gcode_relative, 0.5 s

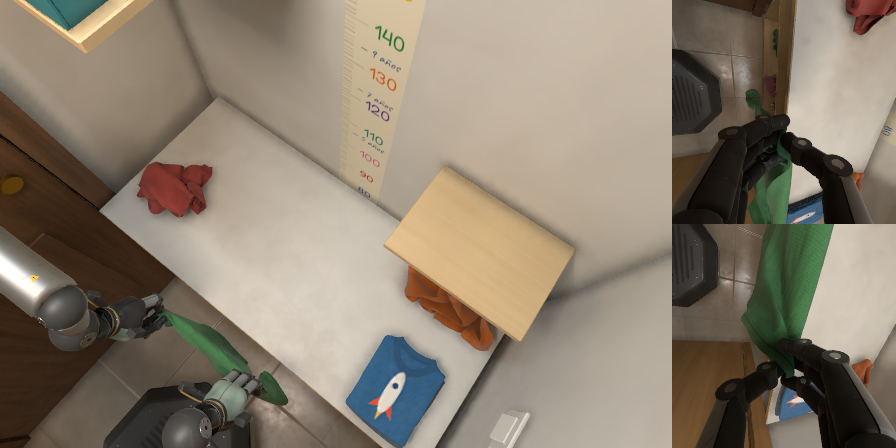R 438 -139 178, 36 0 -93, 89 29 34, 0, tips 0 -4 142, 23 2 144, 0 12 148, -23 1 144. L 434 136 178, 36 0 -93, 93 1 36, 0, tips 0 5 142, 23 -3 144, 0 -13 147, -23 -3 144. Base. Camera 558 -280 1176, 28 21 -94, 62 -78 1

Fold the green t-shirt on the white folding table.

T1 G91 G1 X17.6 Y-1.0 Z-85.5 A0.7 B2.2 C-3.2 S0.0
T2 G91 G1 X17.6 Y0.7 Z-84.7 A-0.1 B2.6 C0.2 S0.0
